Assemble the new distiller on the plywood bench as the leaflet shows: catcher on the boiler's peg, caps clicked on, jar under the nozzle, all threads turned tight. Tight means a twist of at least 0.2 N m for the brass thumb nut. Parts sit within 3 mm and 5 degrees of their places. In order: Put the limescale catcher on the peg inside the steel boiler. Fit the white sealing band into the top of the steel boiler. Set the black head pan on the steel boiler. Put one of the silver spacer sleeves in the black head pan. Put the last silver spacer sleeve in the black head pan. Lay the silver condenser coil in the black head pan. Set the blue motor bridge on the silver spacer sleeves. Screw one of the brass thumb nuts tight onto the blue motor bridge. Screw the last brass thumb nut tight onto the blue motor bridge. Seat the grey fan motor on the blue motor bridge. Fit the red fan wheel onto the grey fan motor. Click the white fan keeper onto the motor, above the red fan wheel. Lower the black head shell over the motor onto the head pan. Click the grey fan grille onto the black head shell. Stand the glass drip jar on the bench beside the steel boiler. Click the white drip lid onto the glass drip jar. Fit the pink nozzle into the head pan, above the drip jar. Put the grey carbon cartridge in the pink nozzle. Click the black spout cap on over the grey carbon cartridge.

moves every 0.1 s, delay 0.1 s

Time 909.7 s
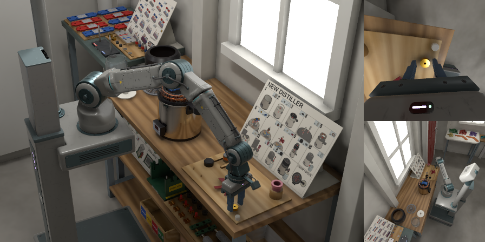C533 R554836628500600500428500431042e499728678

hold
R500500500500500500470
hold
hold
hold
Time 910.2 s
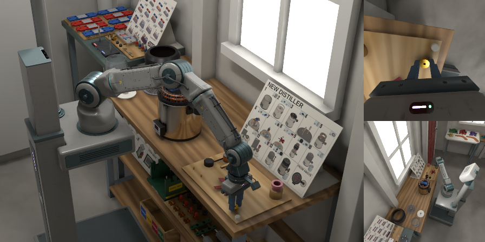C533 R554836628500600500428500431025e499728678

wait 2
R499486503500498500500
R496472507500494500500
R491464520500483500500
R485468532500472501500
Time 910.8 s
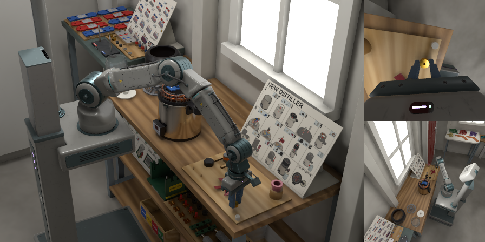C533 R553828630500600500432500426025e496720681

R482472539500466501500
R481476541501464501500
R481479541501464501500
R481480541501464501500
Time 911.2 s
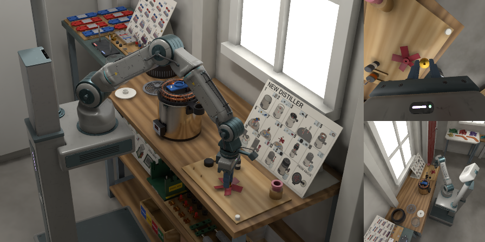C533 R545817645500600500474500403025e487703688

R481479542500464501500
R481478541500464500500
R481479541500464500500
R481479541501464501500
